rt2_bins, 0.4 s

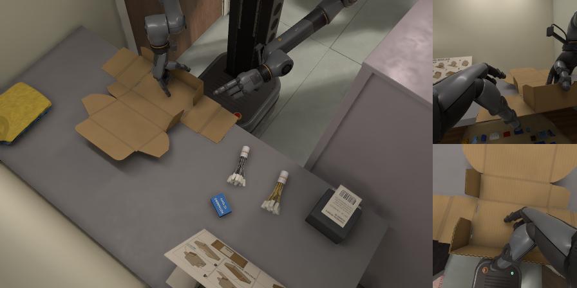R 446 15 44, -38 47 -80, 82 -23 -52, 69, tips 18 -10 122, 29 106 123, 6 44 75, -13 40 67. L 397 192 76, 55 -57 -61, -80 -14 -59, 71, tips 17 13 122, 29 -105 124, 6 -44 75, -13 -40 67. Base. Camera 1023 600 1146, -37 -26 -89, -59 81 1

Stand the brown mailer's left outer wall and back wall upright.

0 128 128 128 128 128 128 81 128 128 128 128 127 128 128 128 128 128 128 128 125 142 126 141 75 114 66 128 128 128 128 128 128 128 128 128 128 128 128 128 128 128
